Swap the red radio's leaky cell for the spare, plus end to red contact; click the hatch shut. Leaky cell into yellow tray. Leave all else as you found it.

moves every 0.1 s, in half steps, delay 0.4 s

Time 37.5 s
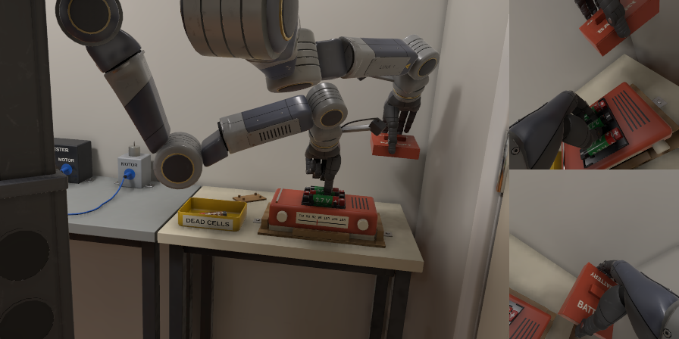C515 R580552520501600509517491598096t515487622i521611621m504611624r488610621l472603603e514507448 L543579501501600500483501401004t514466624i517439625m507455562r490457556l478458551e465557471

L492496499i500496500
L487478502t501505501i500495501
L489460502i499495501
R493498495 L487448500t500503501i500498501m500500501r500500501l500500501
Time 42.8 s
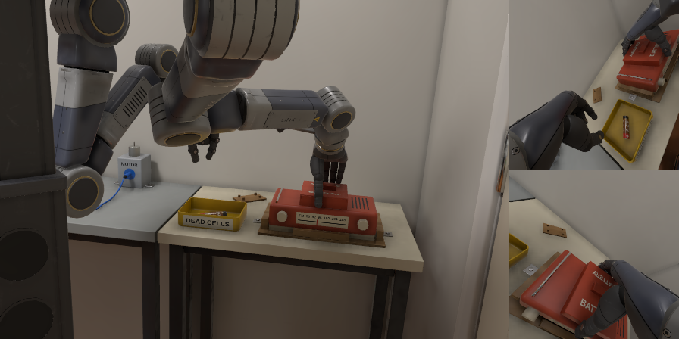C515 R539580501501600501515499599096t515485622i521616618m504614622r487614619l472604602e470529438 L473562509500600500437500423013t514473624i515434625m506457574r490459566l479461560e420566449

R501480498t498494494i500501499m500500499l499507494
R501464498t497502501i500496504
R501448498t499503502i500495504e498476512
R498438493e495470513
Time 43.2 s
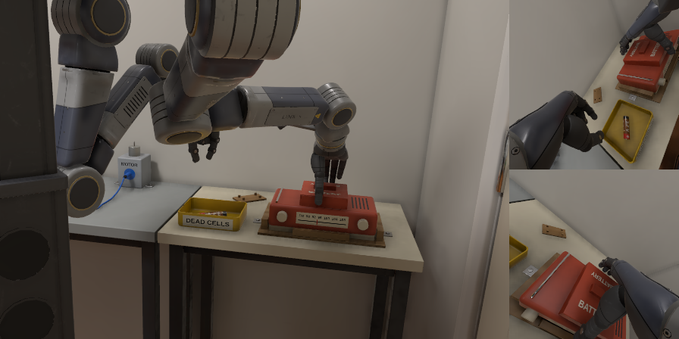C515 R539578501501600500516499599096t517470614i521627609m504625613r488623612l472616594e470528438 L473562508500600500437500423013t514473624i515434625m506457574r490459566l479461560e420566448

R499428474i500498502e492470512
R498424451e487474508
R497432431e485484501
R497446425e487486500
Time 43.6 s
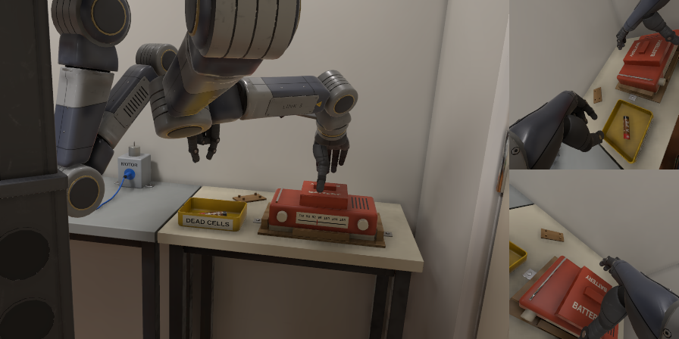C515 R539570501501600500516499599096t515470612i521624612m504623614r487624610l471619590e469524440 L473562508500600500437500423013t514473624i515434625m506457574r490459566l479461560e420566448

R497462435
R498474457
R500486477
hold
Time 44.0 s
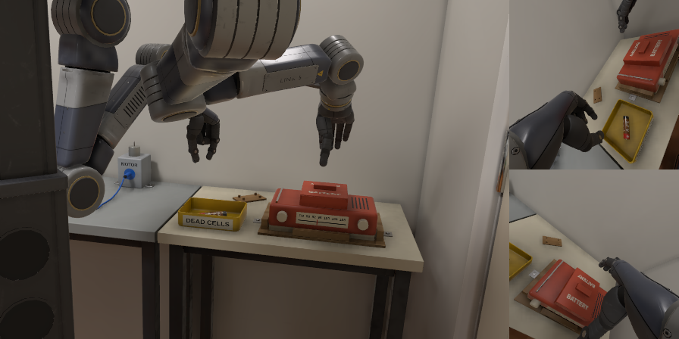C515 R538554490502600501516499599096t515470612i521623613m504623614r487624610l471619590e466519441 L473562508500600500437500423013t514473624i515434625m506457574r490459566l479461560e420566448

hold
hold
hold
hold
